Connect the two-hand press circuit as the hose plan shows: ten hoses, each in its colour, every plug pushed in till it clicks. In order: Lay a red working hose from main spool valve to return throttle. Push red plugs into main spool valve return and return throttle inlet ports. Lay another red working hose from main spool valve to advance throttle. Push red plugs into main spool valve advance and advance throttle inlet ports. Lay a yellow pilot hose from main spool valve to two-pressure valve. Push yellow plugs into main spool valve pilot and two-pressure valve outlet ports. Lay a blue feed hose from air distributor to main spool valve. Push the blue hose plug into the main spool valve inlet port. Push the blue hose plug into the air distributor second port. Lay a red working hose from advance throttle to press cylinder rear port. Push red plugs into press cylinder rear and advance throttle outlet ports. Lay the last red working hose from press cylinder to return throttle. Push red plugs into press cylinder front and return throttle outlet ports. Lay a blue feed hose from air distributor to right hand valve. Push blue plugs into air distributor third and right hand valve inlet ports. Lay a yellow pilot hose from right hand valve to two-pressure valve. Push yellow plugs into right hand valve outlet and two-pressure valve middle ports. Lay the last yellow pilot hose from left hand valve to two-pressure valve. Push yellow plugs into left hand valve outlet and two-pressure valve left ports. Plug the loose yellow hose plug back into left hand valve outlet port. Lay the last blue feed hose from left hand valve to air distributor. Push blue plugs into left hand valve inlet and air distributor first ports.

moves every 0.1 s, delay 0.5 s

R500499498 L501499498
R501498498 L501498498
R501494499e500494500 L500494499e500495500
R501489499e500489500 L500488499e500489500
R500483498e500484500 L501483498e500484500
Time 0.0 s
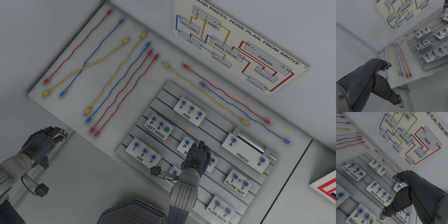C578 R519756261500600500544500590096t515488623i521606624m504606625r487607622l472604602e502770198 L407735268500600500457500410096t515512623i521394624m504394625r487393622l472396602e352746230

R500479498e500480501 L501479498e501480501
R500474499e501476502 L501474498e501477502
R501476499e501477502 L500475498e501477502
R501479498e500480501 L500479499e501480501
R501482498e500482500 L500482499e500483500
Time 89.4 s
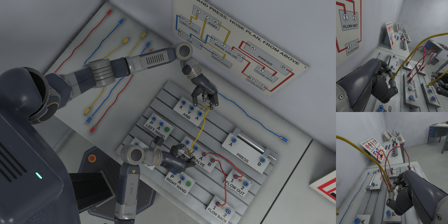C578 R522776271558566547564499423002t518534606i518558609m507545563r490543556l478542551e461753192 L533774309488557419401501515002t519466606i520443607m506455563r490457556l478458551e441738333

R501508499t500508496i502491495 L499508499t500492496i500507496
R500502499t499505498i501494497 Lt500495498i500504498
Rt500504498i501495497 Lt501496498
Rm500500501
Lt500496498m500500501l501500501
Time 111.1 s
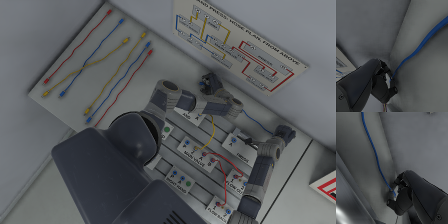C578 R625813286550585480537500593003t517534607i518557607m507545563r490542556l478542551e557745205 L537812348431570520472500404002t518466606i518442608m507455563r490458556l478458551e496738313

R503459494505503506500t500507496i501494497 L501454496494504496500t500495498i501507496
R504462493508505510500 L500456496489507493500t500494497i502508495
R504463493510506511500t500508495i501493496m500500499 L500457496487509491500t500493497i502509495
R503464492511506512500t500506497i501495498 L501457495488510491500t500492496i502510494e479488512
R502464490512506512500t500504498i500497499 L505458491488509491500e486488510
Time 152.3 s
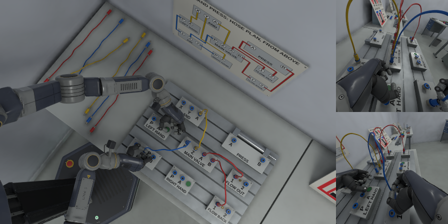C578 R478792273546568557578500437000t519538604i520550605m507544568r490541561l479540555e417753186 L501796290476571434403489523013t517473606i517433608m506457574r490459566l479461559e416736320

R495509495m500500499r500501498l500501499
R495501496t499504500i500498501r500501499
R495494498
R496494499i500497500m500500501r500500501l500499501
Rt500506498i501496498
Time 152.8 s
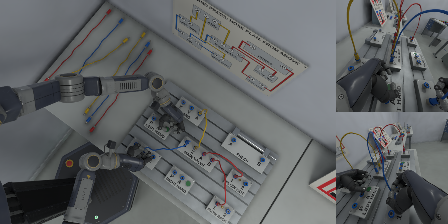C578 R478792273546568557578500437000t519537605i520550605m507544568r490541561l479540555e416752185 L501796290477571433403489523013t517473606i517433608m506457574r490459566l479461559e416736320

Rt500507497i501495497m499500500r499500500l500499500
Rm500501498r499500498l500501498
Rt500505497m500500497
Rm500500497r500501497
Rm500500498l500501499
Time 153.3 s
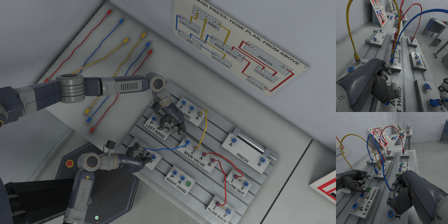C578 R477790272546569556578500437000t518537607i519550608m507544568r490542560l479540555e415752185 L501796290476571434403489523013t517473606i517433608m506457574r490459566l479461559e416736320

hold
R499500500
R499504500l501500499
R500508500
R500511499t500506497
R499514498t500507497m500501499r500500499
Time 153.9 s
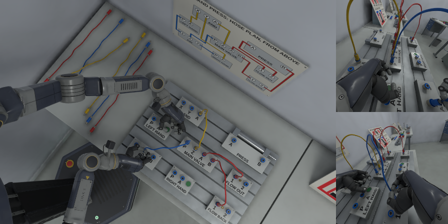C578 R477790272546569556578500437000t518537607i519551608m507544564r490543557l478542552e415752185 L501796290476571434403489523013t517473606i517433608m506457574r490459566l479461559e415736320

R499514496i501494498
R498514494t499508497i501493498r500501499
R496514495t499510497
R495514497t499511496i501492497
R495513499
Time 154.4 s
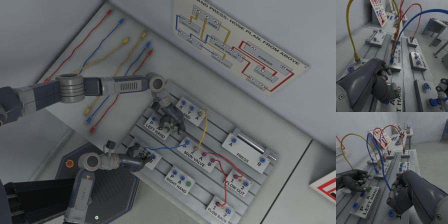C578 R477791273547567557578500437000t519537605i520550605m507545564r490542557l478542551e416752185 L501796290476571434403489523013t517473606i517433608m506457574r490459566l479461559e416736320

R496513501
R498513502
R500513501t500509497i501493498
R501513499t499506499i500496500m500499501
R502512497t499504500i500497501m500499502r500499502l500499502
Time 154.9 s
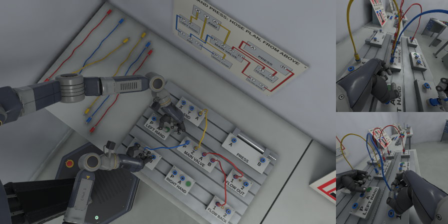C578 R477791272547567557578500437000t519538605i520549605m507545563r490543556l478542551e416752185 L501796290476571434403489523013t517473606i517433608m506457574r490459566l479461559e416736320

R501512496t499505499i500497500m500499503r500499503
R499512494t499506499i500496500
R497512494t499505500i500498501m500500502r500499502l501500501
R495511495
R495503496m500500502r500499501l501500502
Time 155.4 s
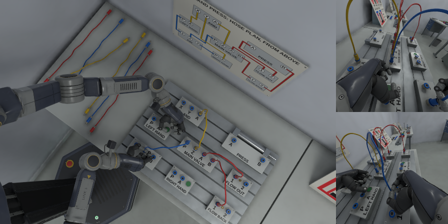C578 R478792273546568557578500437000t519537605i520549605m507544564r490543557l478541552e417752185 L501796290477571434403489523013t517473606i517433608m506457574r490459566l479461559e416736320

R495495497e496499500
R496495499t499506498i501496499l500500501
R498498499t500507497l500500499
Rt500508496i501494496m500500499r500501499
Rt500507497i500495497m500500497r500501498l500500498
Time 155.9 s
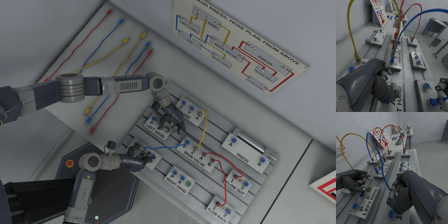C578 R477791272546568557578500437000t519537606i520549606m507544567r490541560l479541554e415752185 L501796290476571433403489523013t517473606i517433608m506457574r490459566l479461559e416736320

Rt500505497r500501498l500501498
Rm500500497r500501498
Rm500501498
Rl500500499
Rt500506497r499500499
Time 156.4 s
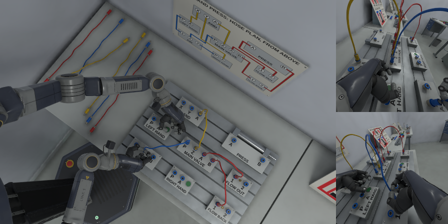C578 R477790272546569556578500437000t518537607i520550608m507544567r490542559l479541554e414752185 L501796290476571434403489523013t517473606i517433608m506457574r490459566l479461559e415736320

Rt500505497i501496497
Rt500501498i500501499m500500502r500499502l501500501
Rt499495500i498510500m500498507r501497504l500499503
Rt499491499i498515500m499500508r500499505l501498507
Rt499490500i498515500m500500504r500499504
Rt500494500i499508500m500500502
Rm500500502r500500502l500500502
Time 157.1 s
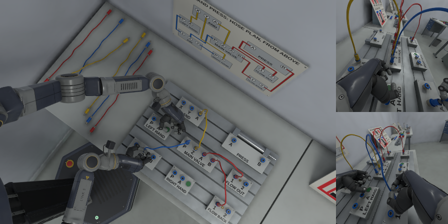C578 R477790272546569556578500437000t518537607i520551607m507545564r490542557l478541552e414752185 L501796290476571434403489523013t517473606i517433608m506457574r490459566l479461559e415736320

Rm500499504r500500502
Rr500500502
Rr500500502
R499497499 L498498500
R495491494 L494492501
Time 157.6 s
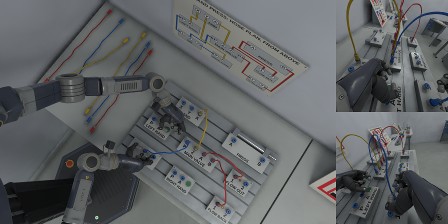C578 R477790272546569556578500437014t517527607i517567607m506544571r490540563l479539559e414752185 L501796290476571434403489523013t517473606i517433608m506457574r490459566l479461559e416736320

R491484488 L489485502
R489481483500500499500 L483478501e477507510
R488481482498498497500 L478474500
R490484484494495493500 L472470498
R492487486490493490500 L470469496501500500500
R493489487489492489500 L473474495505498500500
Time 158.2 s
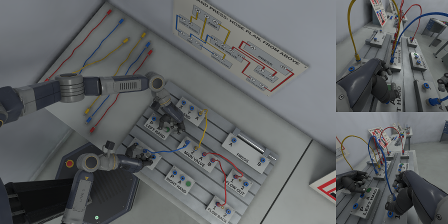C578 R476787270546569556578500437013t518527607i517567607m506543574r490540566l479539559e411750183 L500794291477571434403489523013t517473606i517433608m506457574r490459566l479461559e412738322

R493489487489491488500 L477479495508496499500
R492488487488491488500 L479481494511494498500
R493487488488491488500 L480481494513493498500
R494486489489491488500 L480480493514492498500
R495485490489492488500 L480480493515492497500e482508483
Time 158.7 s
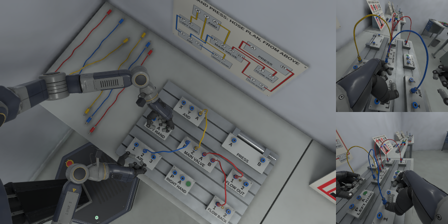C578 R470778262549570553582484445013t518527607i517567607m506543574r490540566l479539559e403745173 L486779290478573435403489521013t517473606i517433608m506457574r490459566l479461559e394744323

R496484492489492488500 L479481493515493497500
R497483494489491488500 L479482494514493498500
R498483495489491488500 L480482493514492498500
R498484496488491488500 L480482493515492498500
R498484497488491488500 L479482493515493498500
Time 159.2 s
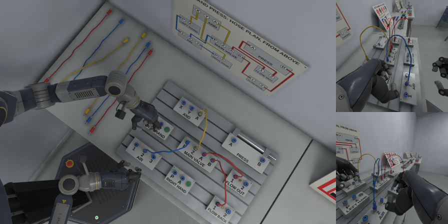C578 R467771255556569546583455467013t518527607i517567607m506543574r490540566l479539559e401740163 L475769288489587451401490505013t517473606i517433608m506457574r490459566l479461559e381750313

R499485497489491488500e502491487 L480483493515493498500
R500486498489491488500e502491488 L481484493515492498500
R499487499489491488500 L482485494514492498500e490500452
R499488499489491488500 L483487494514493498500e487497455
R500489499489491488500 L484489494515493499500e486496472
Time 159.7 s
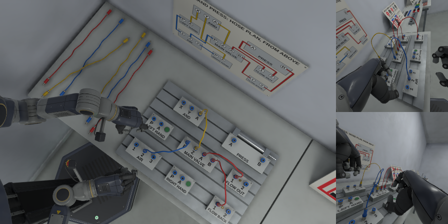C578 R466762252564565541574433493013t518527607i517567607m506543574r490540566l479539559e403735155 L465759286500597476401497487013t517473606i517433608m506457574r490459566l479461559e375754298

R500489500489491488500 L486491494516492498500e488497487
R500491500489492489500 L487491495515492498500e490499496
R500491501490493490500 L489491496512494498500
R500492501492494492500 L491493498509496499500
R500496500 L495497499505498500500
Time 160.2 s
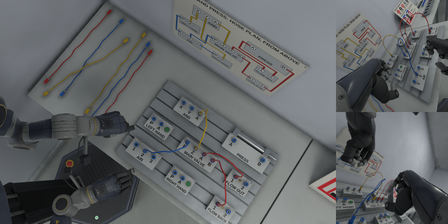C578 R467754251571559539555419521013t518527607i517567607m506543574r490540566l479539559e405730148 L456750284507600504404508472013t517473606i517433608m506457574r490459566l479461559e370753277

R499499500499499499500 L498499500502499500500
hold
hold
hold
R500500500
